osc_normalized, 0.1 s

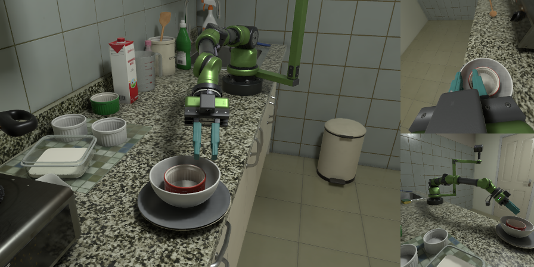R 643 442 127, 57 57 -59, 72 -69 4, 25. Camera 1073 879 476, -62 -65 -45, -73 69 0

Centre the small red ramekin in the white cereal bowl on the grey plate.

[-0.042, -0.024, 0.074, 0.000, 0.000, 0.000, -0.39]
